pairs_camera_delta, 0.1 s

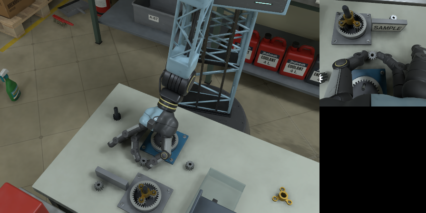R -49 165 1006, -38 90 21, -85 -43 29, 20, tips 0 -24 176, 30 110 168, 0 19 178, -30 113 166. Camera 903, 0 -64 -77

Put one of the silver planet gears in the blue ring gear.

position x=+0 y=+1 z=+0 rotation rx=-0.1 ry=+0.0 rz=-0.1 grip=-15 thumb thumb_x=+0 thumb_y=+15 thumb_z=-5 index index_x=+0 index_y=-8 index_z=+5 middle middle_x=+0 middle_y=-22 middle_z=-9 ring ring_x=+0 ring_y=-8 ring_z=+5
